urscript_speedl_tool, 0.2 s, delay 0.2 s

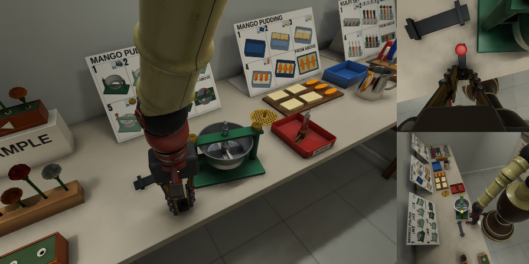R -74 471 284, -1 100 1, 98 1 21, 25. Base. Camera 506, -5 65 75, 100 7 0

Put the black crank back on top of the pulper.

speedl(in_tool([-0.002, 0.004, -0.221, -0.01, 0.00, -0.02]), a=5)
rq_move(222)
set_base([0.000, 0.000, 0.00])
